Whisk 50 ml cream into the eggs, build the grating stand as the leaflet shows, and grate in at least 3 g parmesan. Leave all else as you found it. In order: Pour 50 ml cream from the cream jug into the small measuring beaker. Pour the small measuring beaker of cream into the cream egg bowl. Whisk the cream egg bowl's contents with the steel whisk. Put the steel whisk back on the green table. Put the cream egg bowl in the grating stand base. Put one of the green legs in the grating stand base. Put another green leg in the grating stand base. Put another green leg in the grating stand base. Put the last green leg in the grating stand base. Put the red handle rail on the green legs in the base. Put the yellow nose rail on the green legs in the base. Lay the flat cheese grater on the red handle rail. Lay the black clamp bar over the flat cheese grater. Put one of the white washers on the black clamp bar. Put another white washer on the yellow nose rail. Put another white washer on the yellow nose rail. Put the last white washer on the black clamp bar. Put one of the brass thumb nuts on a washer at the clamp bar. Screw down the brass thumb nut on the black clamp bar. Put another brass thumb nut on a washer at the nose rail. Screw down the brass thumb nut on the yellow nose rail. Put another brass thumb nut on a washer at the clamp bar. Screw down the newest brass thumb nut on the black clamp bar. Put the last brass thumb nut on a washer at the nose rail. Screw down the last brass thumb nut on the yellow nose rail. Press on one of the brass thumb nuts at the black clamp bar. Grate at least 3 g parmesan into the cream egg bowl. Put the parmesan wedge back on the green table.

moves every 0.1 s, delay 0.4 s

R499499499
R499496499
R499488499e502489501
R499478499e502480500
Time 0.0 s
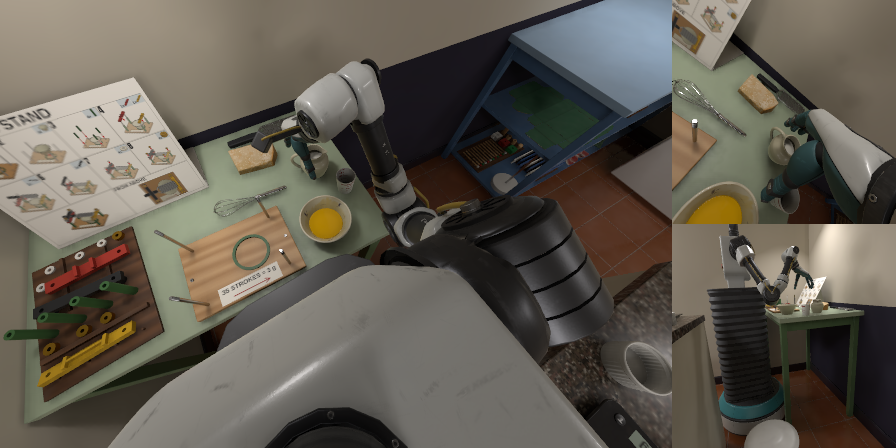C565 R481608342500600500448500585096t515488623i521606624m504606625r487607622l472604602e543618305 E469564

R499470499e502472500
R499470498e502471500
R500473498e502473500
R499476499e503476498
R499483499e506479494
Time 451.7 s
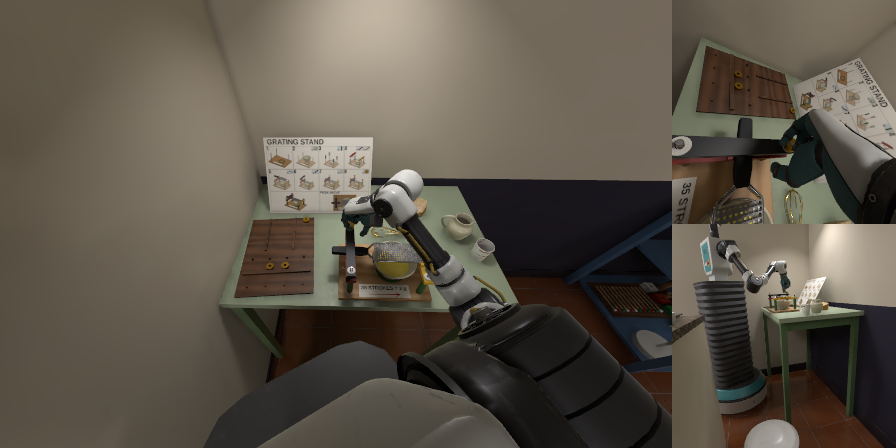C549 R515633361500600500414500551017t515523624i517565624m507544574r490540566l478539560e575619290 E474549

Ri501492500
Ri502486499
Ri502486499
Ri502487499
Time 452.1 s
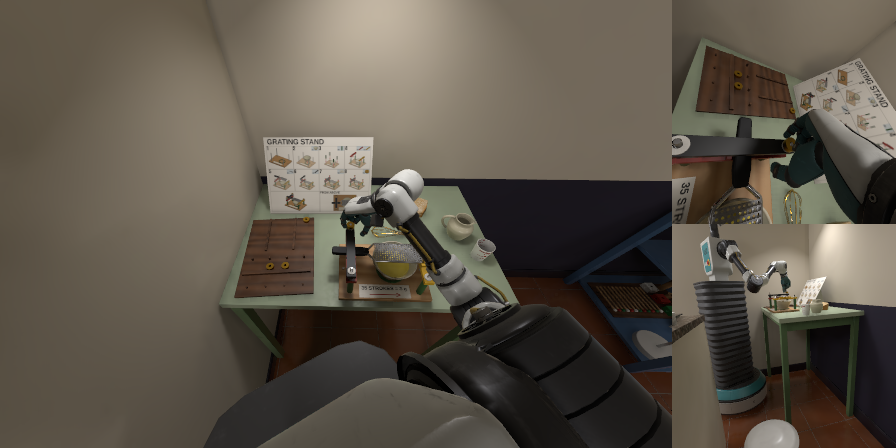C549 R516633360500600500414500551027t515523624i513586626m507544574r490540566l478539560e576619289 E474549

Ri502487499
Ri502486499
Ri501485498
Ri501487498
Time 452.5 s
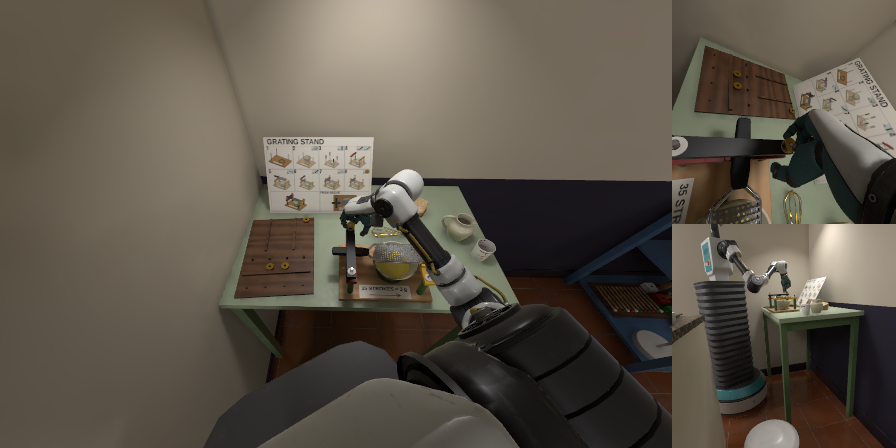C549 R515633360500600500414500551025t515522624i513581626m507544574r490540566l478539560e576619289 E474549

R497489501500502500500t500498500i500493498
R488473504499504500500i500495499
R476469510499507500500i499498499
R464484514497510499500i499503501
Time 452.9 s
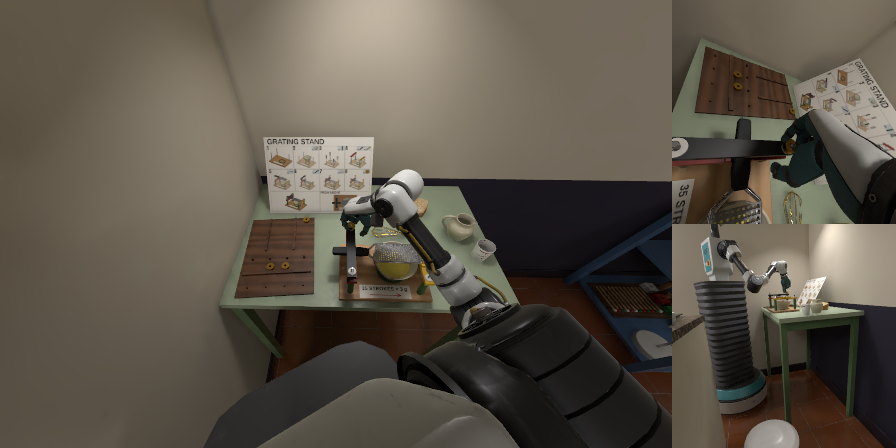C549 R515633360499600500414500551020t515522624i516571625m507544574r490540566l478539560e576619289 E474549

R456503517496512499500i499506501
R451514521495513499500i499506501
R450520526496513499500
R452525531497513499500i500502500
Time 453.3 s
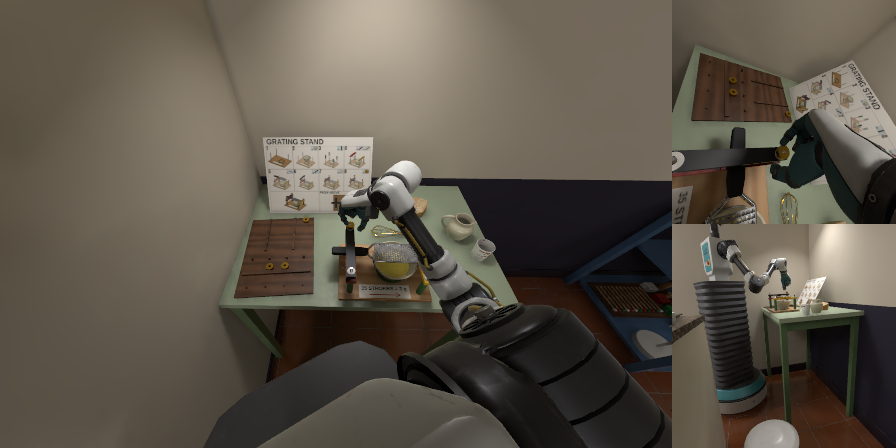C549 R510626362499600498417500556019t515521624i516566624m507544574r490540566l478539560e559622295 E474549

R456528534499513499500i500501500
R461530538501512498500
R464532541503512498500
R469533544505511498500
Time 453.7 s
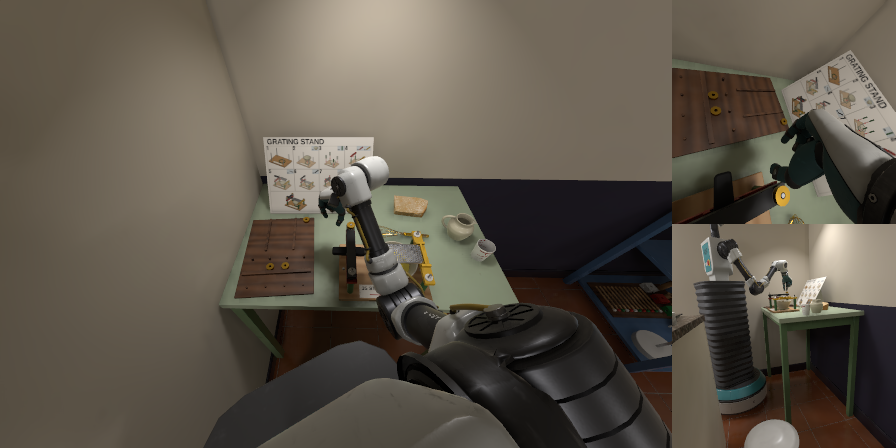C549 R493631371499600492427505568023t515521624i515572625m507544574r490540566l478539560e528624296 E474549

R474535544506511499500
R482537542507511499500
R489541538507512499500
R495531526505509499500
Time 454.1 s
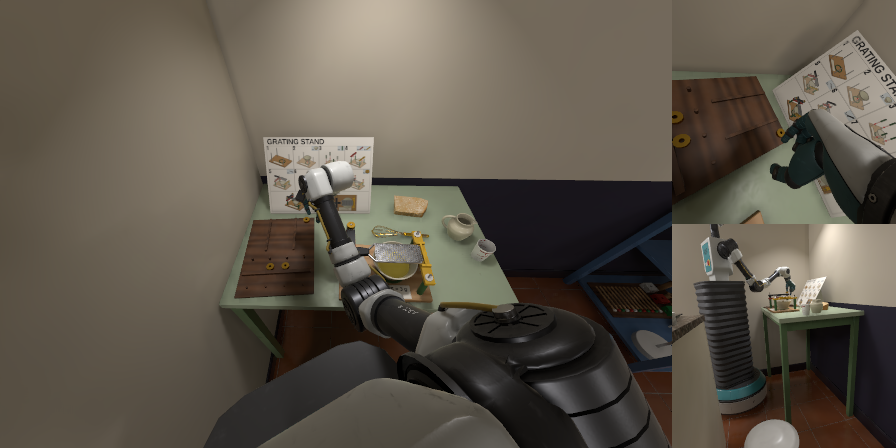C549 R478643385499600492439506579023t515521624i515573625m507544574r490540566l478539560e514617300 E474549

R498517512
R500503503
hold
hold
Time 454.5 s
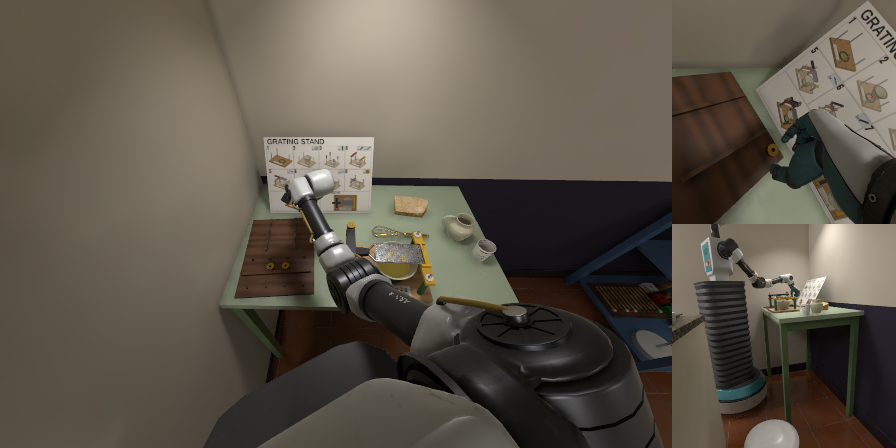C549 R472657400500600498450502587023t515521624i515573625m507544574r490540566l478539560e509610306 E474549

R501499499501500500500
hold
R500505499
R499513498
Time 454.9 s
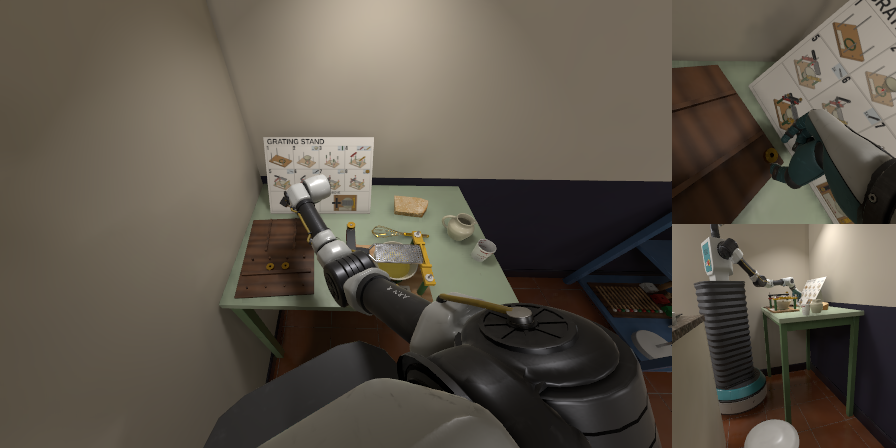C549 R471659402500600500452500588023t515521624i515573625m507544574r490540566l478539560e509609306 E474549

R499518497
R499517497
R499511498
hold
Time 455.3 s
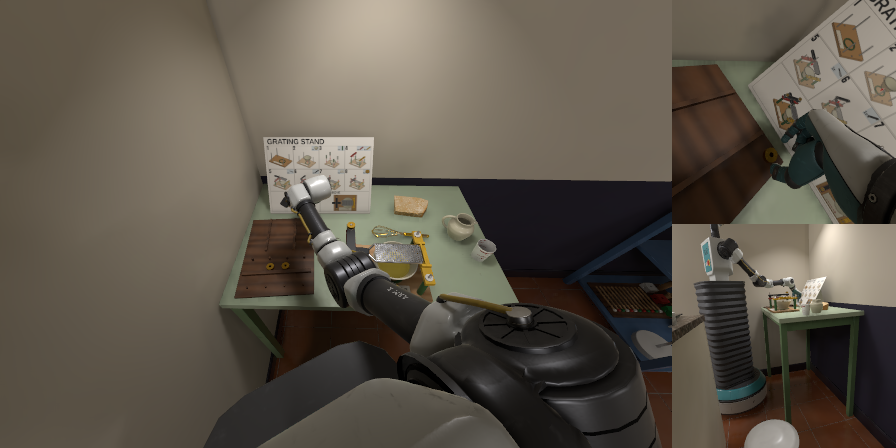C549 R472661403500600500452500588023t515521624i515573625m507544574r490540566l478539560e509610306 E474549

hold
hold
hold
hold
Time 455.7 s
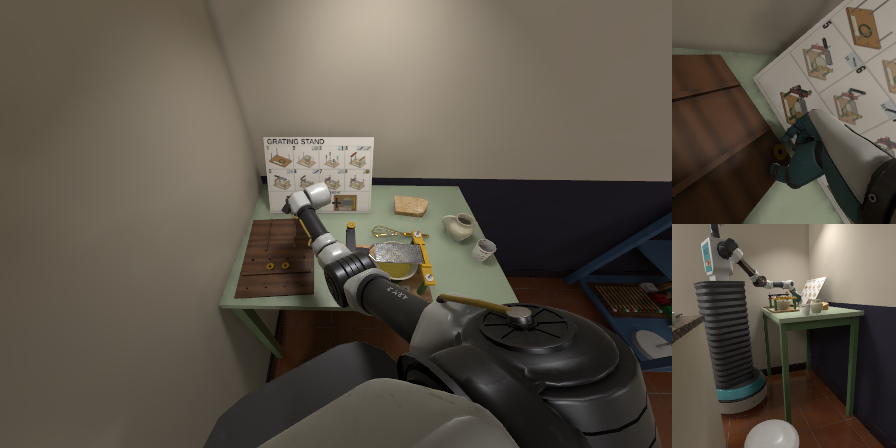C549 R471667402500600500452500588023t515521624i515573625m507544574r490540566l478539560e509609306 E474549

R500497497
R499497497
hold
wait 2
Rt500504500i500496500
